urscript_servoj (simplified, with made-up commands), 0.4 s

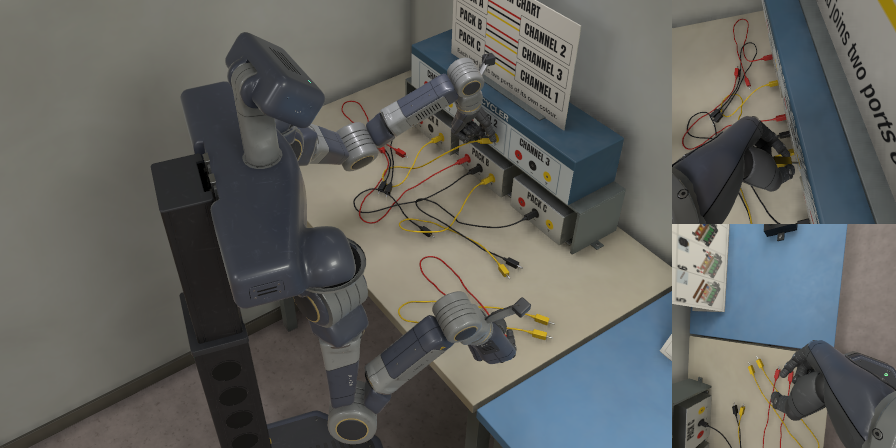R joints 64 12 -45 129 32 -105 107, 423 -210 1028, 52 73 -43, 18 -59 -78, 13, tips 16 27 124, 15 67 125, 7 43 74, -10 40 66, -22 39 59. L joints 30 59 -35 67 18 -104 128, 635 344 1028, 55 -29 -78, 35 -77 53, 3, tips 14 -33 124, 16 -58 126, 6 -45 63, -10 -43 57, -22 -42 52. Torso joints 643. Base. Camera -100 -1095 2266, 16 71 -69, 96 -28 -6
right: servoj([1.1088, 0.2179, -0.7860, 2.2489, 0.5596, -1.8392, 1.8625])
right: rq_move(220)
right: set_thumb([0.016, 0.027, 0.124])
right: set_index([0.015, 0.067, 0.125])
right: set_middle([0.007, 0.043, 0.074])
right: set_ring([-0.010, 0.040, 0.066])
right: set_little([-0.022, 0.039, 0.059])
left: servoj([0.5288, 1.0366, -0.6059, 1.1711, 0.3205, -1.8194, 2.2293])
left: rq_move(247)
left: set_thumb([0.014, -0.033, 0.124])
left: set_index([0.016, -0.058, 0.126])
left: set_middle([0.006, -0.045, 0.063])
left: set_ring([-0.010, -0.043, 0.057])
left: set_little([-0.022, -0.042, 0.052])
set_torso([0.643])
set_base([0.000, 0.000, 0.0000])

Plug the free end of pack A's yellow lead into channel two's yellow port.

right: servoj([1.1094, 0.2156, -0.7866, 2.2476, 0.5578, -1.8374, 1.8601])
right: set_thumb([0.016, 0.028, 0.124])
right: set_index([0.015, 0.068, 0.125])
right: set_middle([0.007, 0.044, 0.074])
left: servoj([0.5312, 1.0401, -0.6161, 1.1673, 0.3280, -1.8168, 2.2392])
left: rq_move(255)
left: set_thumb([0.016, -0.046, 0.121])
left: set_index([0.018, -0.044, 0.121])
left: set_little([-0.022, -0.042, 0.051])
set_base([0.000, 0.000, -0.0001])
